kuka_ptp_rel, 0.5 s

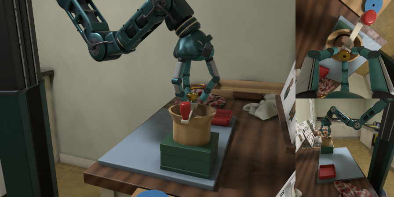R joints 40 37 87 13 -85 163, 507 -324 211, 0 0 -100, -94 33 0, 41, tips 0 -29 153, 25 14 152, -25 14 152. Torso joints 825. Base. Camera 411 -966 380, -3 96 -27, 100 2 -2

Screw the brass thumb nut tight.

PTP_REL {A1 0.42, A2 -1.20, A3 3.21, A4 5.56, A5 -4.04, A6 -6.89}
GRIP(42.1)
